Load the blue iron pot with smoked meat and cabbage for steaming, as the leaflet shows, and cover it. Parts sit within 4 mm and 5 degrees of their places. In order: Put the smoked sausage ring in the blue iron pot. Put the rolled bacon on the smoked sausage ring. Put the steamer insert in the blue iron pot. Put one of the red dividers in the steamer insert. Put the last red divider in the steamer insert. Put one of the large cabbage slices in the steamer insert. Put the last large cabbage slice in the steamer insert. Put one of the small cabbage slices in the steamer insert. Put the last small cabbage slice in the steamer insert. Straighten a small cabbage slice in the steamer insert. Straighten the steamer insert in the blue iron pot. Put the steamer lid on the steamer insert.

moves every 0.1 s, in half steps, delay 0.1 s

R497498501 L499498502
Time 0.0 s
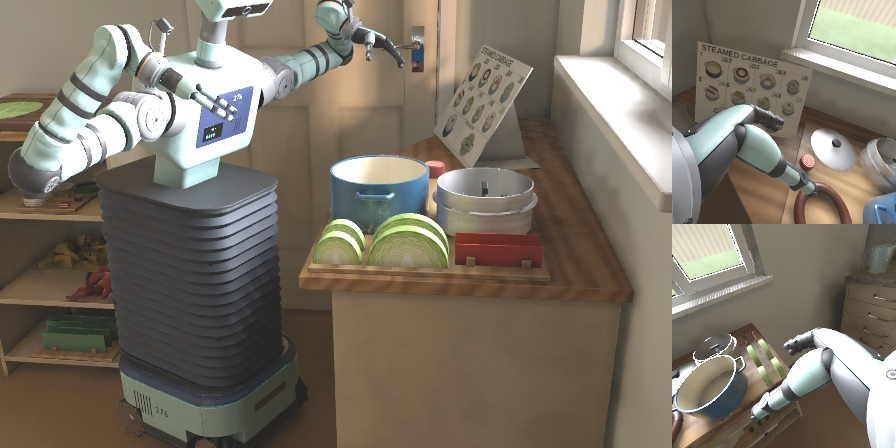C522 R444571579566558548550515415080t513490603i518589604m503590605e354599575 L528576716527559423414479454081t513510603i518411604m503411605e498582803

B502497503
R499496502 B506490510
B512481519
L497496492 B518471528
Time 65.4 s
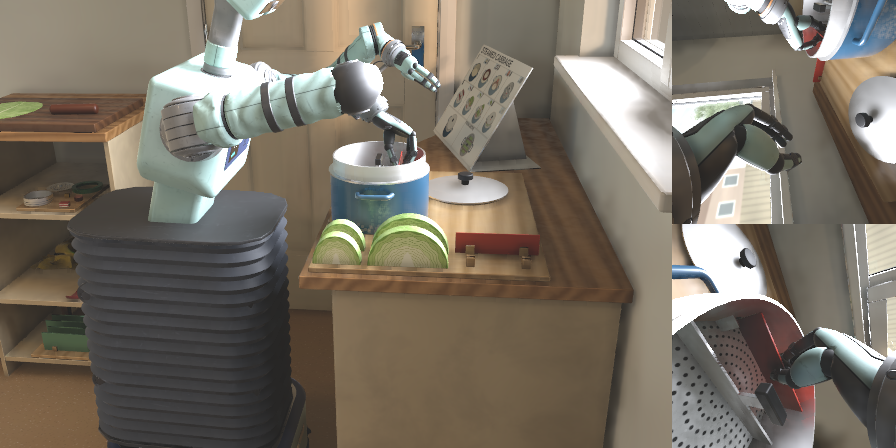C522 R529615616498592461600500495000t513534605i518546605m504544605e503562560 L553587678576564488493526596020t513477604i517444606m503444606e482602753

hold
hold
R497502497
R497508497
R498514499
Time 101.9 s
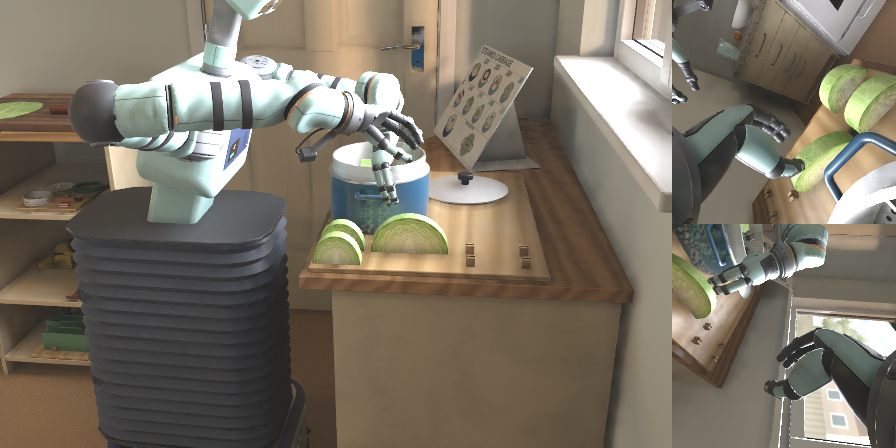C522 R526582530576564489536473589030t513518605i518561605m503562606e414556502 L521616573526596496515499599037t512485604i517436606m503436606e520592667

hold
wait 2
R498496505
hold
R498496504
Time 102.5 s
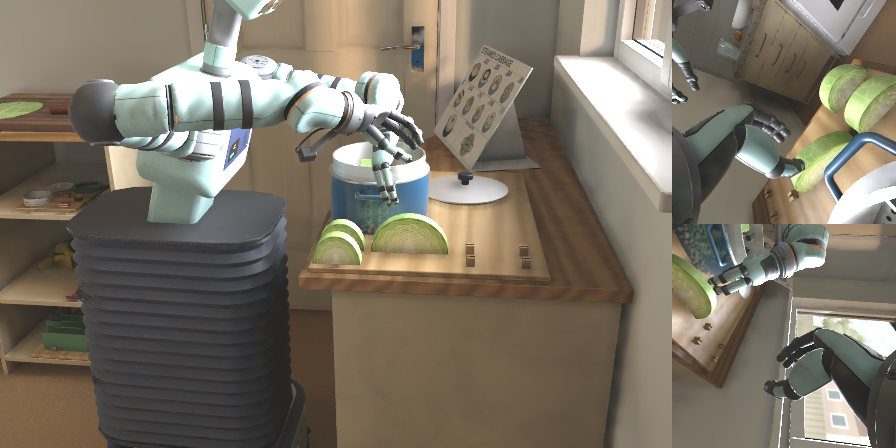C522 R526582531576564489536474589030t513518605i518561605m503562606e414556502 L521616573526597496515500599037t512485604i517436606m503436606e520592667

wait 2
Le504490502
Le508460510
Le509436513
Le506426511
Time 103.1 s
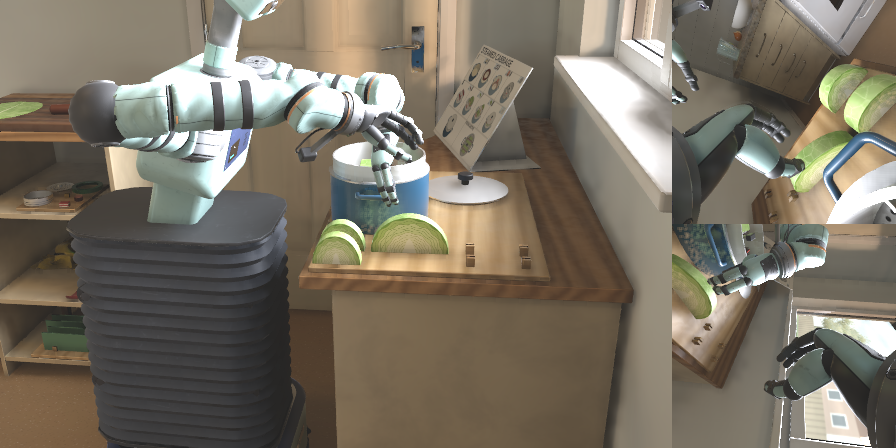C522 R526582531576565489536474590030t513518605i518561605m503562606e414557502 L521616573526596496515499599037t512485604i517436606m503436606e522584669

L498494504499500502500e501432507
Le498458504
L499496502
hold
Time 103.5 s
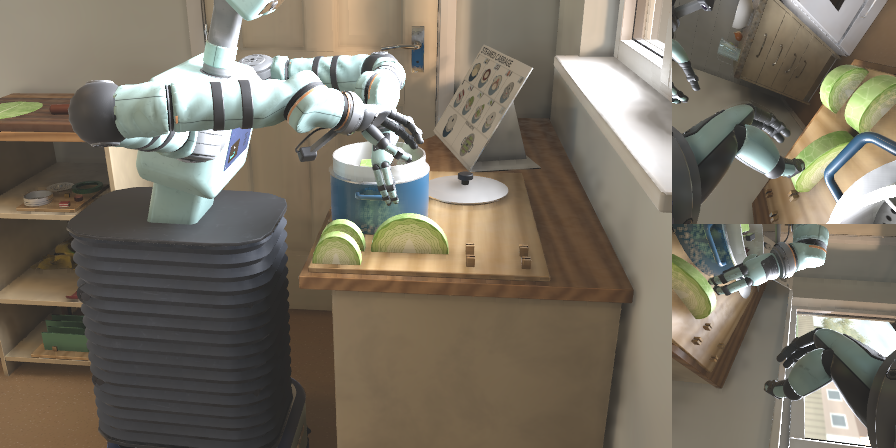C522 R526582531576564489536474589030t513518605i518561605m503562606e414557502 L521616573526597496515500599037t512485604i517436606m503436606e522574670

hold
hold
L497508503
L497524503
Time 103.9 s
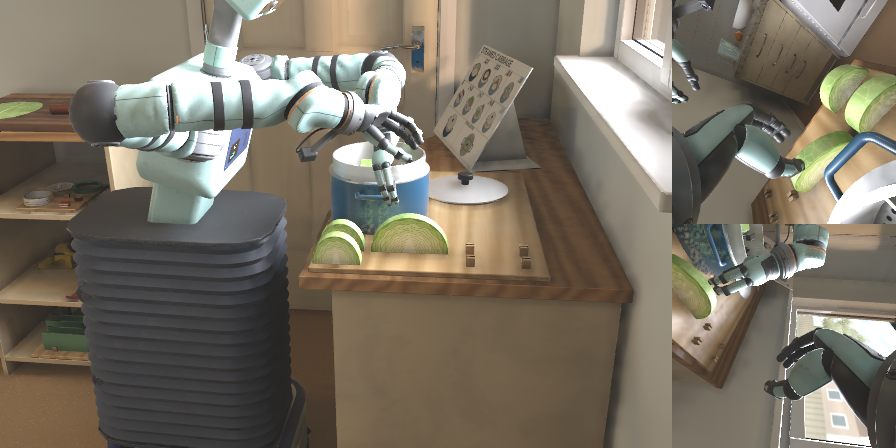C522 R526582531576565489536474589030t513518605i518561605m503562606e414557502 L521616573525597496515500599037t512485604i517436606m503436606e522574670

L498538504
L499546502
L499540502
L498530504
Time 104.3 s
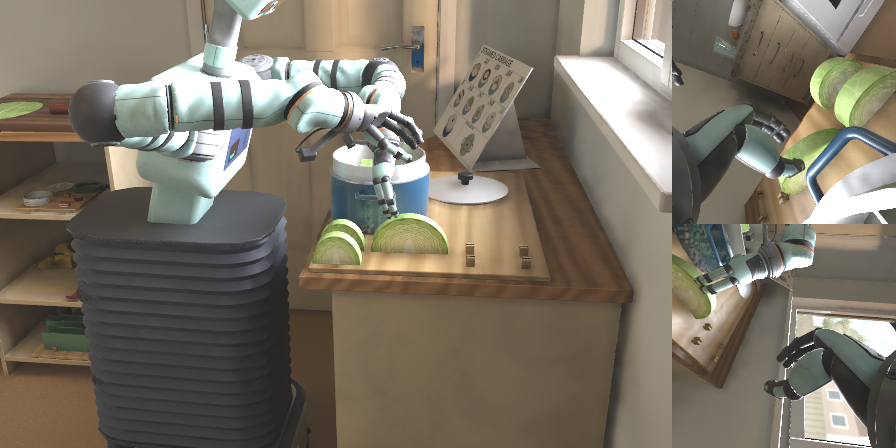C522 R526582531576565489536474589030t513518605i518561605m503562606e414556502 L521624573525597496515500599037t512485604i517436606m503436606e522579670

L497518503
L497510501
hold
hold
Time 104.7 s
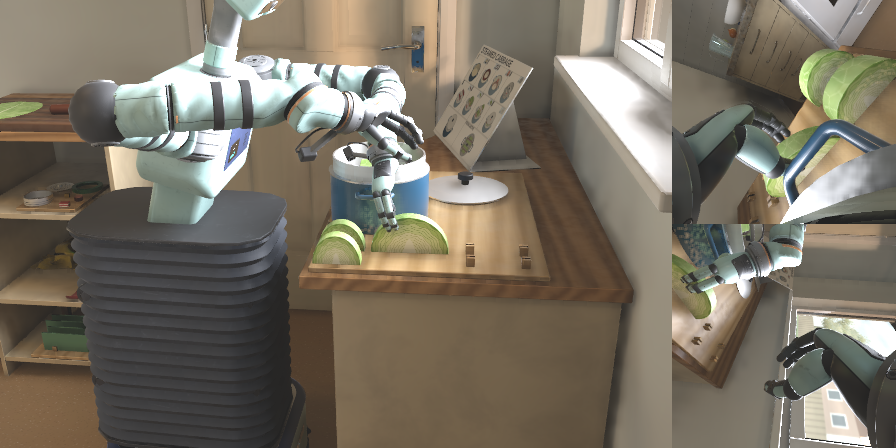C522 R526582531576565489536474589030t513518605i518561605m503562606e414556502 L521629573525597496516500599037t512485604i517436606m503436606e522583670

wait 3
L498496504
hold
hold
Lt500497500i500504500m500504500
Lt500494500i500506500m500506500
Li500506500m500506500
Lt500495500i500507500m500506500
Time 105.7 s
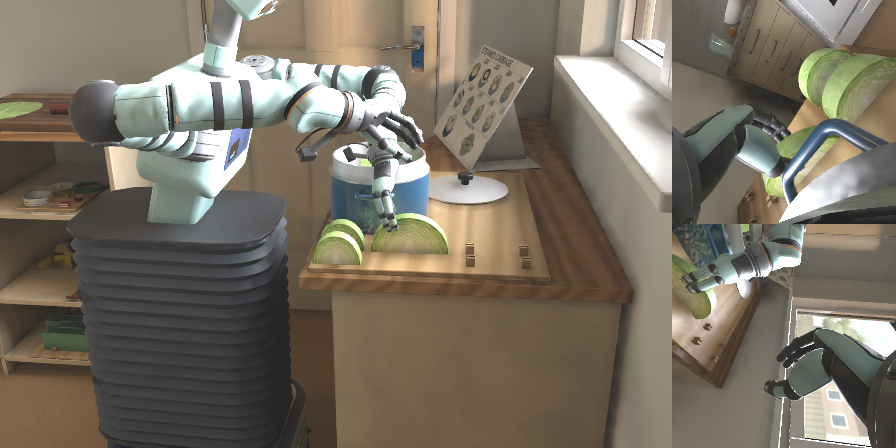C522 R526582531576565489536474589030t513518605i518561605m503562606e414556502 L521629573525597496515500599031t513483604i517440606m503439606e522583670

Lt500496500i500507500m500506500
Lt500501500i500502499m500501499
L498498504t501492498i500506498m500502498
Lt502483495i500510496m500504497
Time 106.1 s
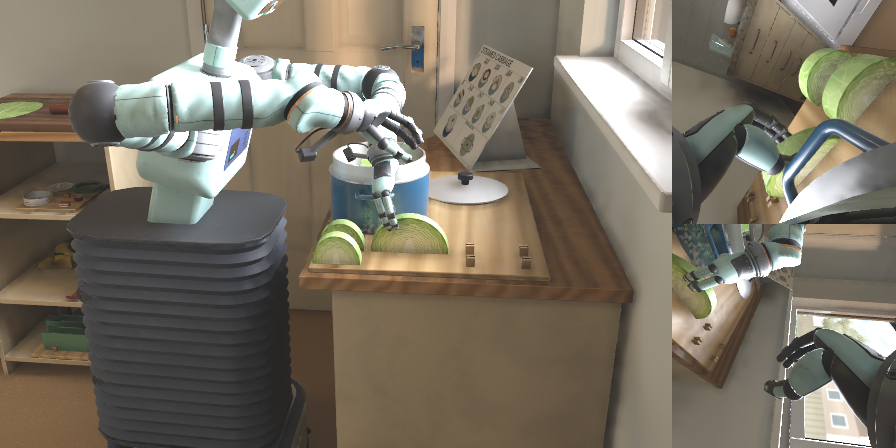C522 R526582531576565489536474589030t513518605i518561605m503562606e414556502 L521629573525597496516500599024t512481605i517445606m503444606e522583670

Lt502477493i500513496m500507498
Lt502479493
Li499514495m500507498
hold
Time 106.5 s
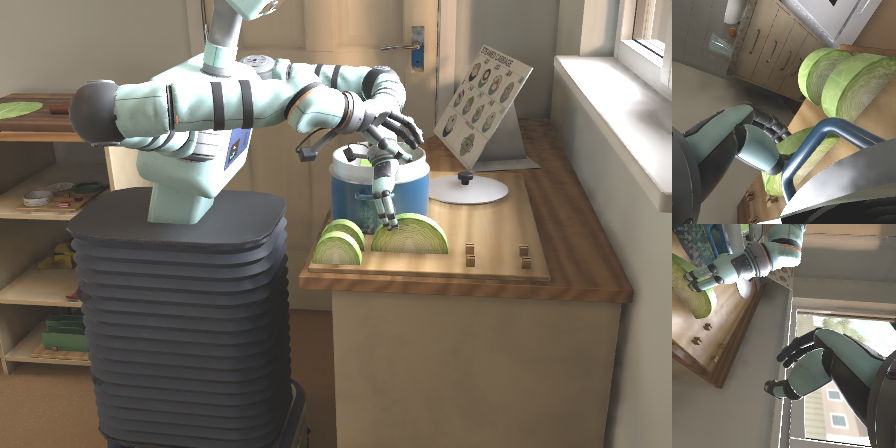C522 R526582531576565489536474589030t513518605i518561605m503562606e414556502 L521629573525597496515500599020t513477604i518445605m503445605e522583670

hold
L499492502
L499484502
L498468504
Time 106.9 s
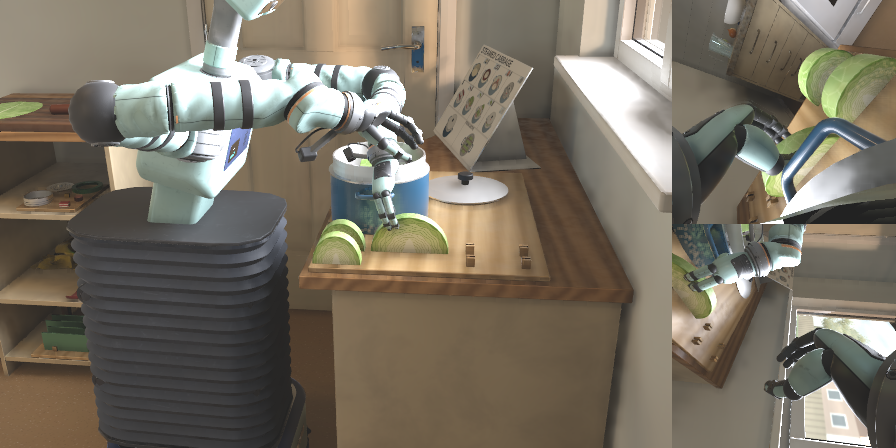C522 R526582531576565489536474589030t513518605i518561605m503562606e414557502 L521629573525597496516500599020t513477604i517445605m503445605e522582670

L497452503
L497430501
L497412501
L498408505500496500500
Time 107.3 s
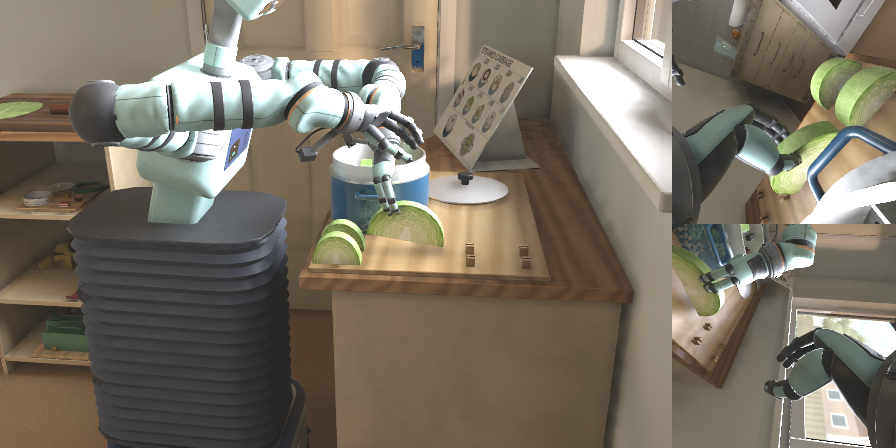C522 R526582531576565489536474589030t513518605i518561605m503562606e414556502 L521617573525597496516500599020t513477604i517446605m503445605e522574670

L498416508500490500500
L499434513498482499500
L498452519498474499500
L499462522500468500500
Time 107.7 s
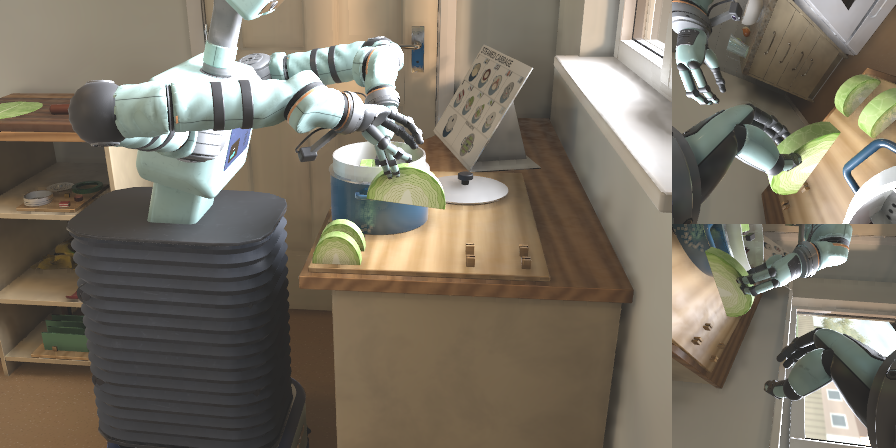C522 R526582531576565489536474589030t513518605i518561605m503562606e414556502 L521602575526597498505500600020t513477604i517446605m503445605e520563672

L500466524500464500500
L498468523501464498500
L498468523501464498500
L498468523500464500500
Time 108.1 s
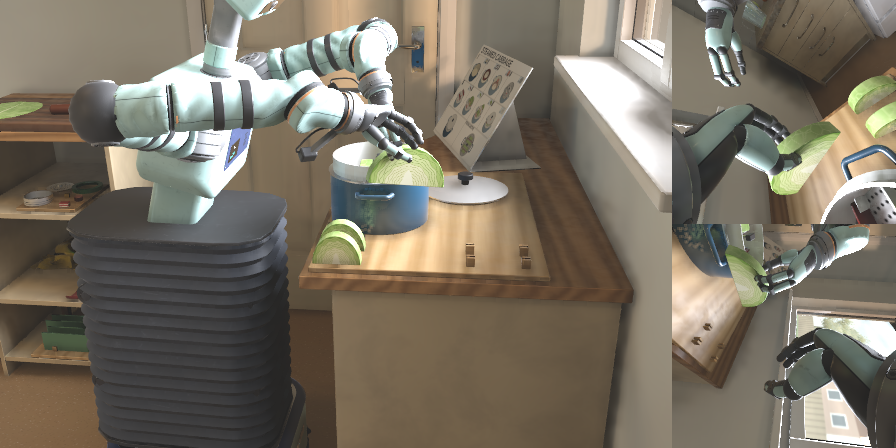C522 R526582531576565489536474589030t513518605i518561605m503562606e414557502 L522596579525597505482500598020t513477604i517446605m503445605e518555673

L500468524500464500500
L500468524500464500500
L498468523500464500500
L498470523500464500500
